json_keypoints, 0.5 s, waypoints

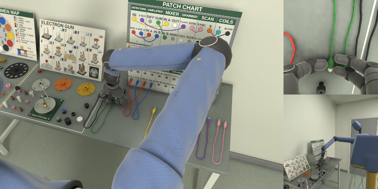R 753 71 859, 18 12 -98, 5 99 14, 13, tips 0 -19 158, 15 17 160, -15 17 160. Base. Camera 24 -310 1843, 63 19 -75, 29 -96 0
{"arm": {"points": [731.2, 56.3, 976.3, 752.1, 54.7, 857.0, 753.7, 87.8, 861.5], "thumb": [0.0, -18.7, 158.3], "index": [15.2, 17.4, 160.2], "middle": [-15.2, 17.1, 159.9]}, "base": [0.0, 0.0, 0.000]}

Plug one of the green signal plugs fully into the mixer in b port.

{"arm": {"points": [730.7, 55.2, 972.6, 751.9, 53.9, 853.3, 753.4, 87.3, 858.0], "thumb": [0.0, -18.8, 158.3], "index": [15.2, 17.9, 160.5], "middle": [-15.2, 17.1, 160.4]}, "base": [0.0, 0.0, 0.001]}
